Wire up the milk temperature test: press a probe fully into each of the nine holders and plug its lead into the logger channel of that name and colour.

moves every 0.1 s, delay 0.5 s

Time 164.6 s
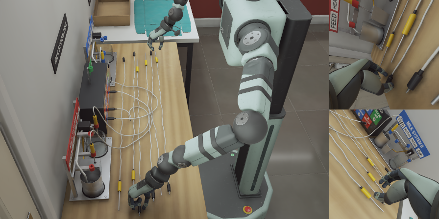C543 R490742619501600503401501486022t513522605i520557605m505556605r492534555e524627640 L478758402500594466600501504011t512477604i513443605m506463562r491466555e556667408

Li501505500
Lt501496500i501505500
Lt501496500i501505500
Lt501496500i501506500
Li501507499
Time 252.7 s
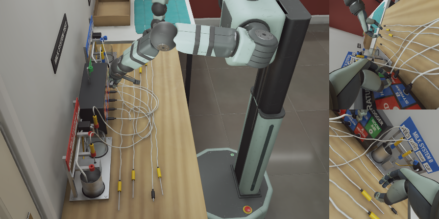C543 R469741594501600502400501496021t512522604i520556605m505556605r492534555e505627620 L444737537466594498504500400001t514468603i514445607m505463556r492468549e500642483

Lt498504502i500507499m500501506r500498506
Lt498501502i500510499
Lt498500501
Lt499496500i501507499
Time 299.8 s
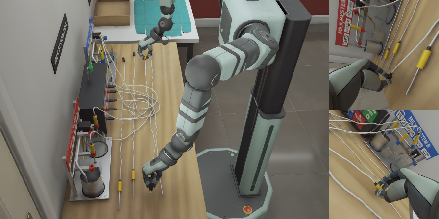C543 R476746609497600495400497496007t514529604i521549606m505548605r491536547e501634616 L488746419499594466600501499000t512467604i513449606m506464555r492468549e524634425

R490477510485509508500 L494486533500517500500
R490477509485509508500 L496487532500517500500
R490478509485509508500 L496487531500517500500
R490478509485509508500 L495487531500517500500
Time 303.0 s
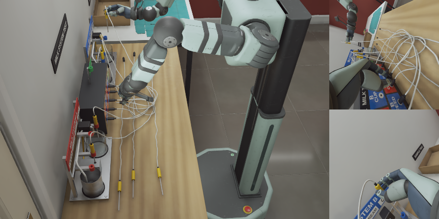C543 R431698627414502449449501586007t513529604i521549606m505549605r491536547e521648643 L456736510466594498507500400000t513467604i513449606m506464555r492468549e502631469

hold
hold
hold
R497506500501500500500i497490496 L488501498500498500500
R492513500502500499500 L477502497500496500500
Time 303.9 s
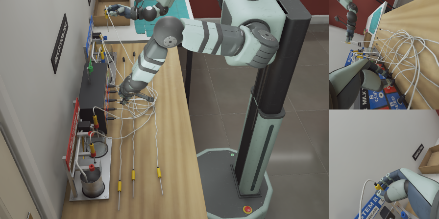C543 R431698627414502449449501586007t513529604i521549606m505549605r491536547e521647643 L456736509466594498507500400000t513467604i513449606m506464555r492468549e502631469

R500505499 L496498499
R501503499 L497499499
R502503499
R501503499501500499500
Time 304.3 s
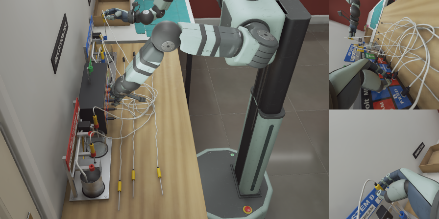C543 R427704628414503449449500586007t513529604i519549606m505549605r491536547e518651640 L448737509466594496512500401000t513467604i513449606m506464555r492468549e501635470

Rt500518493
hold
R502502499
R503498499 L498499498
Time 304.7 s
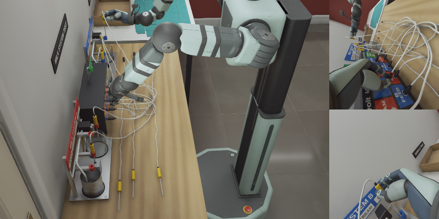C543 R427705628414503449449500586007t513529604i519549606m505549605r491536547e516653639 L446737509466594496512500401000t513467604i513449606m506464555r492468549e501636470

R504494499 L497499498
R506488499
R508484499
R509487498
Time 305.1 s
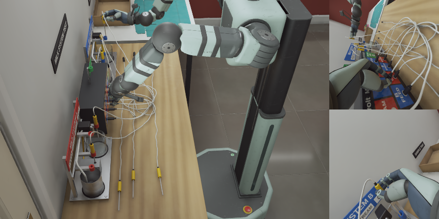C543 R427705628414503449449500586007t513529604i519549606m505549605r491536547e516653639 L446737509466594496512500401000t513467604i513449606m506464555r492468549e501636470

R507491498
R504496498
hold
R501499499
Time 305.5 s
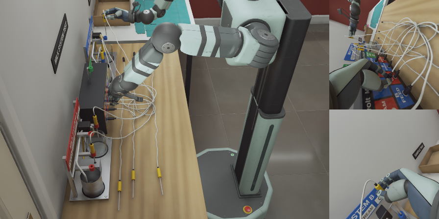C543 R428702628414504449449500586007t512529604i519549605m505549605r491536547e518651641 L446737509467594496511500401000t515467604i513449606m506464555r492468549e501636470

hold
hold
hold
hold
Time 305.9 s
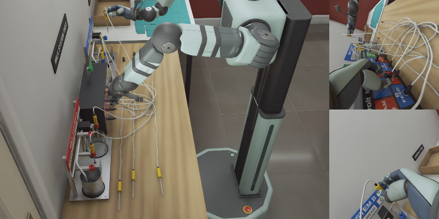C543 R430700627414504449449500586007t512529604i519549605m505549605r491536547e520648643 L446737509467594496511500401000t515467604i513448606m506464555r492468549e501636470

hold
R500499499
hold
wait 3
R496505499499500500500 L503499498
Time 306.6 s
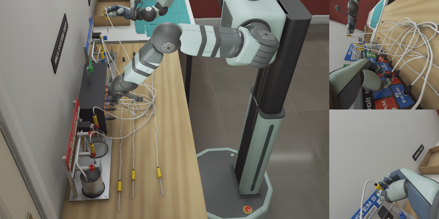C543 R430699627414504449449500586007t512529604i519549605m505549605r491536547e520648643 L446737509467594496511500401000t515467604i513448606m506464555r492468549e501636470

R491510500498500501500 L507499498
R491510500 L508500499
R494507500 L506499500
R497505500 L504499500
R499505499 L502500501
R500504499 L499500500
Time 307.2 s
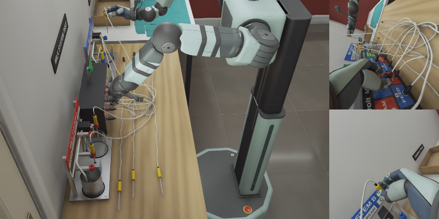C543 R429700627414503449449500586007t512529604i519549605m505549605r491536547e519649642 L446736509466594496512500401000t514467604i513449606m506464555r492468549e501636470

R501504499 L496500499
L495500499
L496500500
L498499500
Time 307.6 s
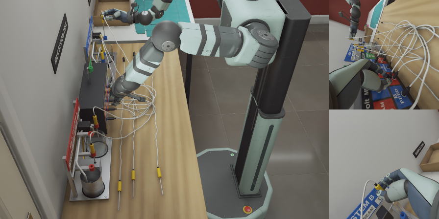C543 R426705628414502449449501586007t512529604i519549605m505549605r491536547e516652639 L448737509466594496512500401000t514467603i513448606m506464555r492468549e501635470

L499499499
hold
hold
hold
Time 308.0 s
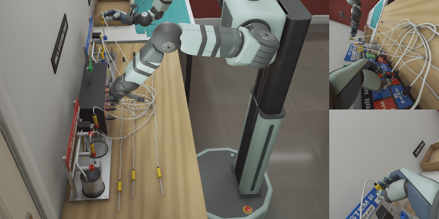C543 R425705628414501449449501586007t512529604i519549605m505549605r491536547e516654639 L446737509466594496512500401000t514467603i513448606m506464555r492468549e501636470

R503499499 L499500499
R506494498 L498500499
R508489498 L498499499
R510485498
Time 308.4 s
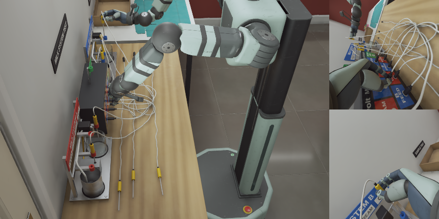C543 R425705628414501449449501586007t512529604i519549605m505549605r491536547e516654639 L446737509466594496512500401000t514467604i513449606m506464555r492468549e501636470

R510487498
R508492498
R504496498
hold
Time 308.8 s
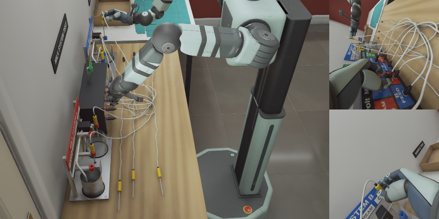C543 R426705628414502449449501586007t512529604i519549605m505549605r491536547e516652639 L446737509467594496512500401000t515467604i513449606m506464555r492468549e501637470

R501498499
hold
hold
hold
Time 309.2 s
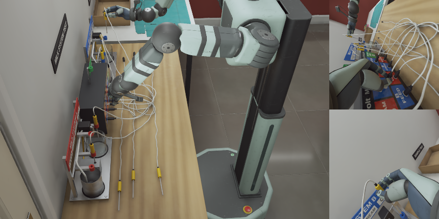C543 R430700627414502449449501586007t511529604i519549605m505549605r491536547e520649642 L446737509466594496512500401000t515467603i513448606m506464555r492468549e501636470

R499505499 L503499498
R496510499500500499500 L507499498e501498496
R495510499 L508500499
R496507499 L509499500
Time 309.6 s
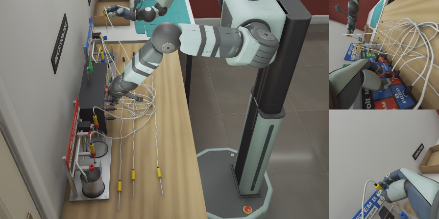C543 R430699627414502449449501586007t511529604i519549605m505549605r491536547e520648642 L446737509467594496512500401000t515467603i513449606m506464555r492468549e501637470

R498506500 L512498500
R499505500 L515499500
R500505499 L516500500
R501503499 L514499500
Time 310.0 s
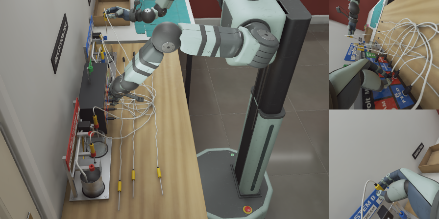C543 R429702627414503449449501586007t511529604i519549605m505549605r491536547e519650641 L447737509466594496512500401000t514467603i513448606m506464555r492468549e501636469

L509499499
Rt503517494m500490496
hold
hold
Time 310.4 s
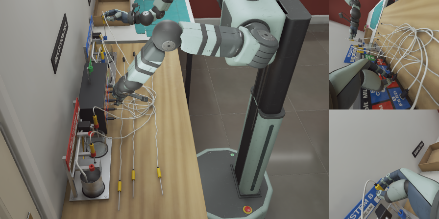C543 R427705628414503449449502586007t511529604i519549605m505549605r491536547e517652640 L451737509466594496512500401000t514467603i513448606m506464555r492468549e502633469

hold
hold
hold
hold
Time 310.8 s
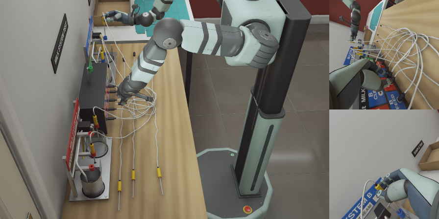C543 R427707628414503449449501586007t511529604i519549605m505549605r491536547e516653639 L455737509466594496512500401000t514467603i513448606m506464555r492468549e502632469

R502506499t503518493i499491497m499491495 L491499497500501500500
R501513499 L482498494500502500500
R500516498 L483498495
R499514498 L489499497
R501510499 L493499498
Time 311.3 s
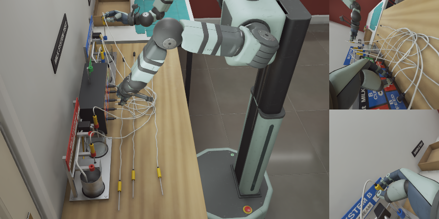C543 R427707628414503449449501586007t512528604i519548605m506549605r491536547e516653639 L455737509466594496512500401000t514467603i513448606m506464555r492468549e502632469

R502506499 L495499499
L496499499
R501502499 L497499499
L498499499
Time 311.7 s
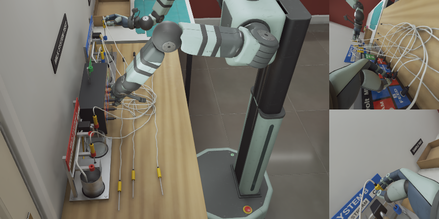C543 R427712628414503449449502586007t512528604i520548606m506549605r491536547e515657637 L448737508466594497510500400000t514466603i513448606m506464555r492468549e501634469

hold
hold
R501499499t501515495i499493497m499492496 L498500498
R501498499t500506498i499497499m499496498 L497499498
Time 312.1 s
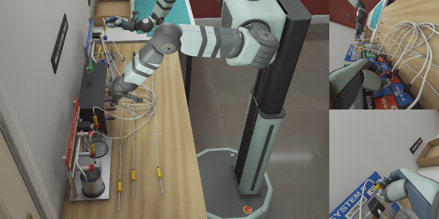C543 R427714628414502449449501586007t513529604i520549606m506549605r491536547e514660636 L446736508466594497510500400000t515466603i513448606m506464555r492468549e501636469

Rt501500500i500501500m500501500 L497499498
Rt500499500
R501498499i500501500
Rt500499500i500501500m500501500
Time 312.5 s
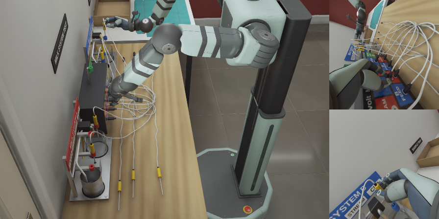C543 R427715628414503449449501586007t513529604i520549606m506549605r491536547e514660636 L446736508467594497510500400000t515467603i513448606m506464555r492468549e501636469

R501497499t500498500i500502500m500502500
R500496499t501496500i500504500m500505500
Rm500504500
R501497498t500499500i500504500r500499503
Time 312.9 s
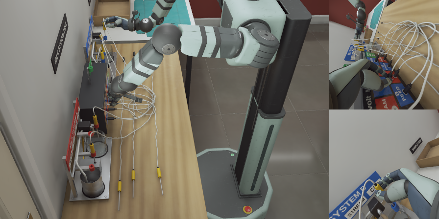C543 R427714628414503449449502586011t512527604i520550606m506550605r491536547e514660636 L445737508467594497510500400000t516466603i513448606m506464555r492468549e501637469

R501498498i500502500r500498505
Rr500498506
Rr500499505
Rr500500504
hold
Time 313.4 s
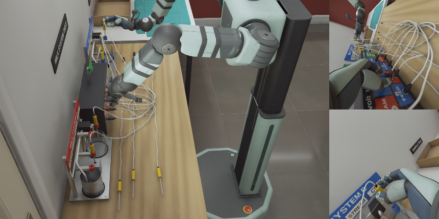C543 R427714628414503449449501586018t513523604i520553606m506554605r491536547e514659636 L445737508467594497510500400000t516466603i513448606m506464555r492468549e501637469

hold
hold
R500499499m499500500
hold
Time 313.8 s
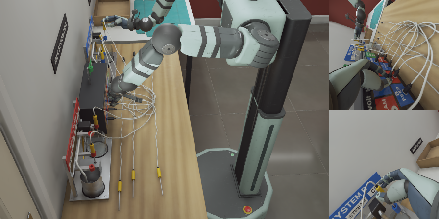C543 R427713628414503449449502586019t513524604i520555606m506555605r492534553e514659636 L445737508467594497510500400000t516466603i513448606m506464555r492468549e501637469

hold
hold
R500499498 L502499498
R499499497 L506499498
L508499498
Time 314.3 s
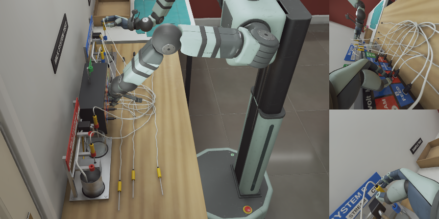C543 R426713628414503449449502586019t513524604i520555606m506555605r491534555e514659636 L445737508467594497510500400000t516466603i513448606m506464555r492468549e501637469

L507499500
L504500503
L502501505
L498501503
L495501500
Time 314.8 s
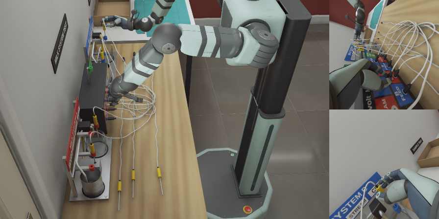C543 R426713627414503449449502586019t513524604i520555606m505555605r491534555e514659636 L446737508466594497510500401000t515466603i513448606m506464555r492468549e501636469

L496500498
L498499498
L498499499
hold
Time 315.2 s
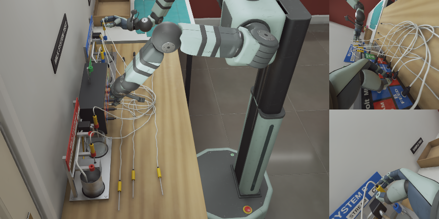C543 R426713627414503449449502586019t513524604i520555606m505555605r491534555e514659636 L448737509466594497510500401000t515466603i513448606m506464555r492468549e501635469

hold
hold
Rt500503500i500495500m500497500
Rt500505500i500493500m500495500
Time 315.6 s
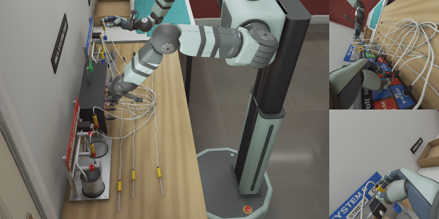C543 R426714627414503449449502586019t513524604i520555606m505555605r491534555e514659636 L446737509466594497510500400000t515466603i513448606m506464555r492468549e501637470

hold
Rt500505500i499493499m500495500
Rt500499500i499498499m500495500
Rm500495500
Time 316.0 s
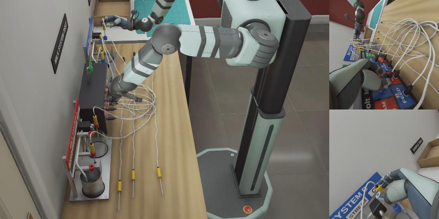C543 R426713627414503449449502586019t513524604i520555606m505555605r491534555e514659636 L445737509466594497510500401000t514466603i513448606m506464555r492468549e501637470

Rt502518493i498491496m500493496r500500499
Rt504535483i497483493m499487492r500500498
Rt507545471i496477489m499482487
Rt507542473m499481488r500500498
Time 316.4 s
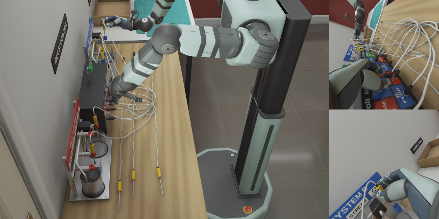C543 R426713627414503449449502586010t513527605i520549606m505550606r491534555e514659636 L445737509466594497510500401000t514466603i513448606m506464555r492468549e501637470

Ri494477488r500500498
Ri495476487r500500498
Rr500500498
hold
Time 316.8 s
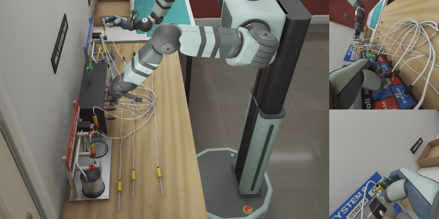C543 R426713627414503449449502586006t513528604i521547605m504548605r491534554e514659636 L445737509466594497510500401000t514466603i513448606m506464555r492468549e501637470

Rr500500498
R501500499 L500499498
R502501499 L498498497
R502503499r500501498 L496498497
R502506499 L496499497500500500500
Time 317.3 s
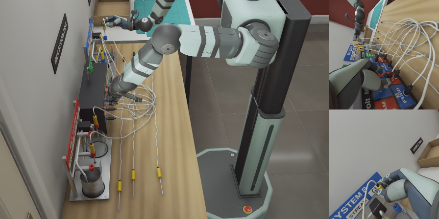C543 R426713627414503449449501586005t513530604i520548606m505548605r492534551e514659636 L445737509466594497510500401000t514466603i513448606m506464555r492468549e501637470

R501509499 L496499497
R501513499 L497500499
R502516499t505539474i495476486r500501499
R502517499 L498501500
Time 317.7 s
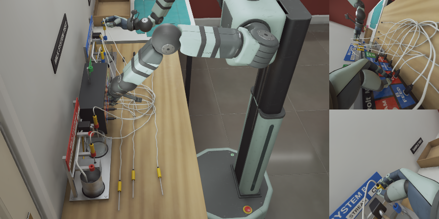C543 R426714627414503449449501586005t513530604i520548606m505548605r492534549e514659636 L445737509466594497510500400000t514466603i513448606m506464555r492468549e501637470

R502516499 L498501500
R502516499
R502516500
R502515500
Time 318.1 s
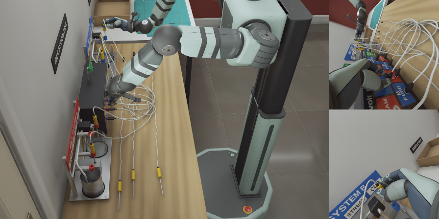C543 R426716627414502449449501586005t514530604i520548606m505548605r491535548e513662635 L444737509467594497510500400000t514466603i513448606m506464555r492468549e501638470

R503513499
hold
hold
hold
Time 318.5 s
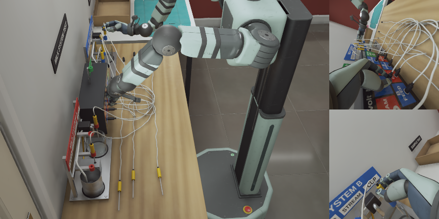C543 R426721627414502449449501586005t514530604i520548606m505548605r491536547e512666633 L444737509467594497510500400000t514466603i513448606m506464555r492468549e501638470

R502507500 L497500499
R501508500 L496499498
R501508500 L496500499
R501508500
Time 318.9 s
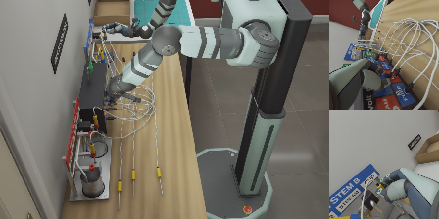C543 R426723627414502449449501586005t514530604i520548606m505549605r491536547e512669632 L444737509467594497510500400000t514466603i513448606m506464555r492468549e501638470

Rt504539475i494475486
hold
hold
R502504500t501522491i496487495m499489495 L499500500t500494498i501506498
R502501500t499500500i499500500m500499500 L501500500t500499500i500500501
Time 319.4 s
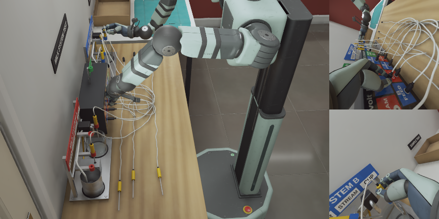C543 R426724627414502449449501586005t514530604i520548606m505548605r491536547e512669631 L444737508467594497509500400000t515466603i513448606m506464555r492468549e500639470

Rt500499500i499500500m500501500 L502500500t500501500i500499500
R502501499i501501500 L504500500
R505500500t500501499m500501499 L509501501500501500500t500501499i500499499
R509497502t499500499i500501499 L514501502500502500500
R516494505t499497499i500505499m500504499 L513500502500503500500
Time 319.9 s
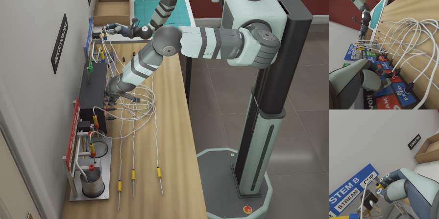C543 R426724627414502449449501586006t514530604i521548606m506549605r491536547e512669632 L444737508467594497510500400000t515466603i513448606m506464555r492468549e501638470

R521492507t499494500i500507499m500507500r500499504 L510499502
R522492507t499495501i499506500m500506501
R520493506i499503500m500502501r500500505 Lt500501500m500500501r500500501
R512495503r500499505
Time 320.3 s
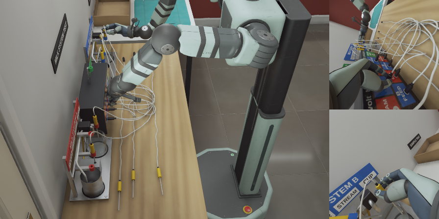C543 R426724628414503449449502586010t515527604i521550606m506551605r491536547e512668632 L445737509466594497509500400001t514469604i513447606m506464555r492468549e501637470

Ri500499500
Rr500499503 L501500499t500501501i500501500m500500501
Lt499502501m500500502r500499503
Lt499503501i500503500m499500507r500498506
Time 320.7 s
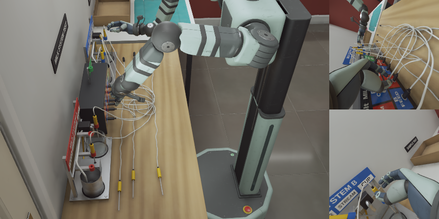C543 R433722631414503449449502586021t513523604i521556605m506556605r492535550e515666636 L449737510466594497507500400002t514469603i513446606m506464555r492468549e501636470

Lt498499501i500506500r500498505
Lt499497501i500506500
Li500506499
Lt500495500i501507500
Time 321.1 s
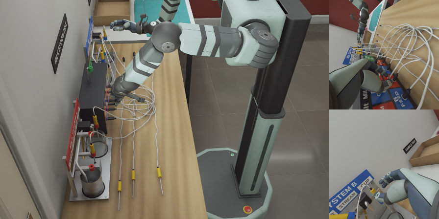C543 R436721632414503449449502586021t513522604i520556605m506556606r492534555e516665637 L448737510466594497507500400003t514470603i513446606m506464556r492468550e501636470

Lt500494500
Lt500494498i500504498m500500499
Lt501485495i502513495m501500498r500500498
Lt502478491i504521491m501500497
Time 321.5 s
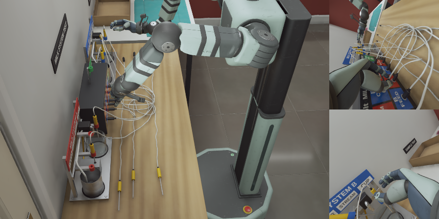C543 R436721632414503449449502586021t513522604i520556605m506556605r492534555e516665637 L448737510466594497507500400001t513471605i513451606m505464562r492466555e501636470

Lt502477491i504522491r500500497
Lm500500497
Lm500500497r500500498
Lr500500498
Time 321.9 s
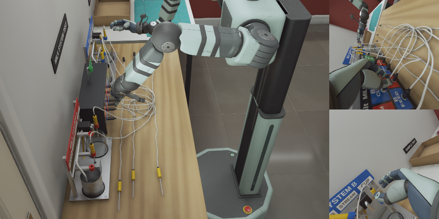C543 R436721632414503449449502586021t513522604i520556605m506556605r492534555e516665637 L449737510466594497507500400000t513469606i513454606m505464563r492466555e501636470

Lt502477490i504521490m500500497r500500498
hold
Lm500500497r500500498
hold
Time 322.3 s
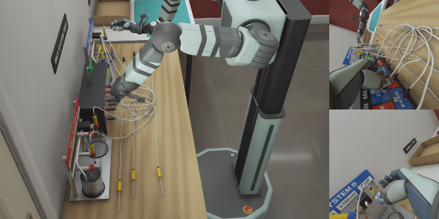C543 R436721632414503449449502586021t513522604i520556605m506556605r492534555e516665637 L448737510466594497507500400000t513468605i514455606m506464560r492466553e501636470

hold
L500500499m500499498r500499498
hold
hold
Lr500502501
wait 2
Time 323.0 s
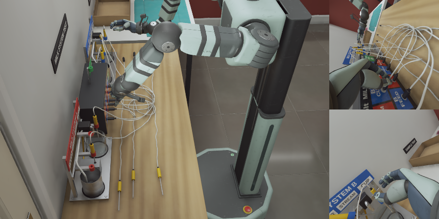C543 R436721632414503449449502586021t513522604i520556605m506556605r492534555e516665637 L448737510466594497507500400000t513468605i514455606m506463554r492466549e501636470

Lr500501501
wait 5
L498500499
L495500499
L492499498
L489499498500500501500
L488499497
L486500496
L485500495t499481492
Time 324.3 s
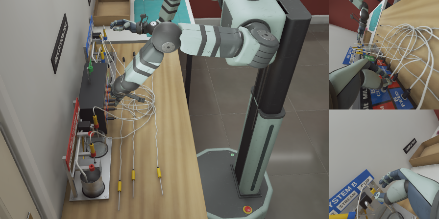C543 R436721632414503449449502586021t513522604i520556605m506556605r492534555e516665637 L448737510467594497507500400000t513468605i514455606m506462553r492468549e501636470

L485500495
hold
L485500495
Li501511495
